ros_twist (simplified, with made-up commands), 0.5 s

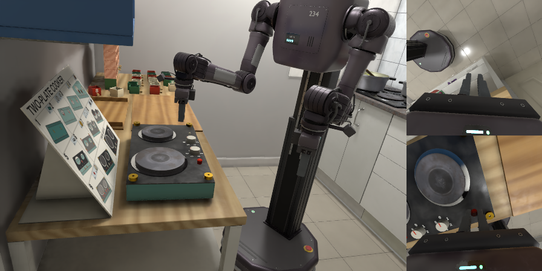R 525 -204 114, -1 -1 -100, -71 -70 1, 14. L 467 283 106, 0 0 -100, 93 37 0, 15. Base. Camera 1185 600 496, -64 -66 -40, -74 67 10

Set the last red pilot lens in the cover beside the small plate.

right_twist: {linear: {x: 0.000, y: 0.095, z: 0.004}, angular: {x: 0.00, y: 0.00, z: 0.00}}
right_gripper: {position: 0.000}
left_twist: {linear: {x: -0.001, y: 0.002, z: 0.000}, angular: {x: 0.00, y: 0.00, z: 0.00}}
left_gripper: {position: 0.015}
cmd_vel: {linear: {x: 0.000, y: 0.000}, angular: {z: 0.000}}
